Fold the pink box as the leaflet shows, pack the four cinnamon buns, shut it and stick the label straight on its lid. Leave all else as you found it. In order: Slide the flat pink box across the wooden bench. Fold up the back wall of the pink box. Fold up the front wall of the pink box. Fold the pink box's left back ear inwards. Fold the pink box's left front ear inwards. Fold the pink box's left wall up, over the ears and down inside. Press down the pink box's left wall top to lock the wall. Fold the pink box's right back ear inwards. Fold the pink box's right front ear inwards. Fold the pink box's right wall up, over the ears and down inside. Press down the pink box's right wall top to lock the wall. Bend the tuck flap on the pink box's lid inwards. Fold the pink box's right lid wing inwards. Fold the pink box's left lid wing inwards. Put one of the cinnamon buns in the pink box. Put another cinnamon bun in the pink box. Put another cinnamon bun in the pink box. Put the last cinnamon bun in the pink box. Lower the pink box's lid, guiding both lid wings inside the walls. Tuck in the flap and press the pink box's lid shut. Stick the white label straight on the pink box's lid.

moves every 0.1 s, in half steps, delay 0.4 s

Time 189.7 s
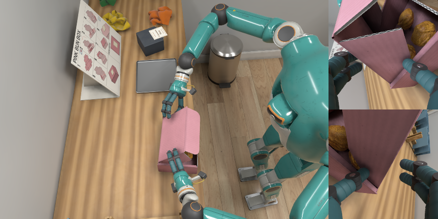C557 R493751401469548418451418470045t500470645i512533646m488533647e553716511 L497749352481536591528591470062t500538645i512459647m488460647e580737282

R503516498501488528500t500484502 L508530502500508512500t500506501i500511499m500510499
R503516498503488527500t500483502 L508532502500510512500t500485498i500521497m500520496
R503516498504488524500 L507530503500510512500t500473494i500530494m500527494
R501518497502490518500t500482501 L503516505503506508500t500487497i500519497m500514497
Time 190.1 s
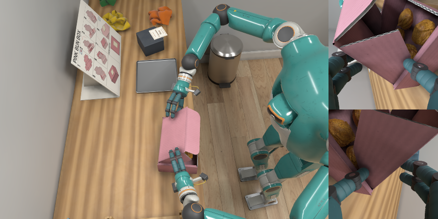C557 R495751401466542416471410467046t500469645i512533646m488533647e555718513 L497748353482534592519593470065t500540645i512456647m488460647e581738282

R499518498503492512500t500482501 L499506503502504506500t500487496i500521496m500515497
L500506500t500497501i500514499m500507501
Rt500482501 Lt500503502i500509500m500502502
R496520500500500500500t500482501 Lt500505503m500499503
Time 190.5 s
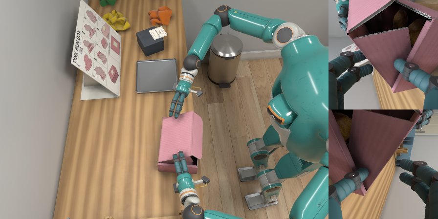C557 R497750401466537413491407464047t500468646i512533646m488533647e557721514 L499751353484532593509595469027t500521642i512473645m488481643e581741283

Li500505500
Rt500482501 Lt500503502i500504500m500499502
Rt500481500 Lt500502501i500502500m500499501
L497506499500502500500t500499500i500501500m500500499
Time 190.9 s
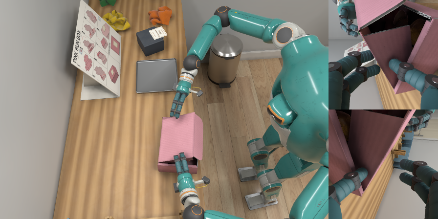C557 R497750401467536413496407463048t500467646i512533646m488533647e557722514 L499751353484531594507595470018t500518642i512479646m488488644e582741284

L497504499t500498499i500500499
L498502501499502503500t500500499i500499499m500499499
L498498501499504506500t500502499i500499499m500497500
L498496501500504507500
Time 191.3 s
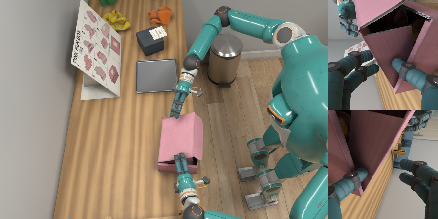C557 R497750401467536413496407463049t500467645i512533646m488533647e557722514 L499751353484531594506595470022t500522644i512478647m488487646e582741284

L499494498500504507500t500505500i500497499m500494500
L499496498502504506500t500508501i500496500m500489501
L499496498502504506500t500510502i500495500m500488501
L500496500500504507500t500508502i500494501m500489502
